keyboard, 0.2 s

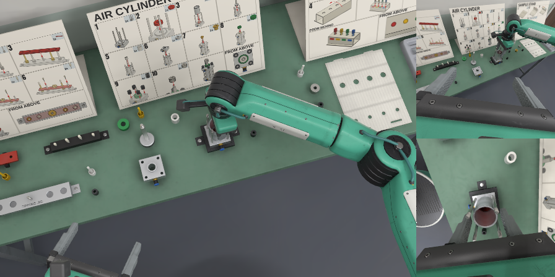R 21 1271 435, -6 100 -1, -27 -1 96, 56. L -190 970 110, 24 57 79, 96 1 -29, 110. Camera 1373, 0 95 30, 100 0 0

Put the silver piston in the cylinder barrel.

R> d1 r26
